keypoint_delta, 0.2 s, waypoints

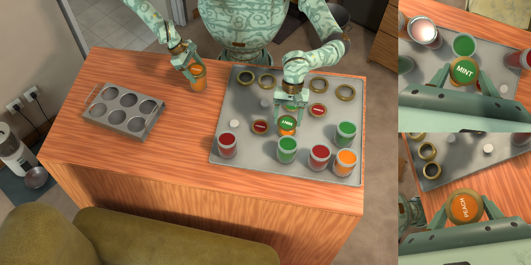R -110 1182 1051, 47 86 -19, -37 -1 -93, 74. L 201 1163 788, -8 91 -41, -98 0 20, 65. Base. Camera 1297, -7 84 55, 100 9 0

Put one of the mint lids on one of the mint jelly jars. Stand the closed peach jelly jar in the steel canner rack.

R500499500495499491503499510 L510497495506499497495499502 B500500500
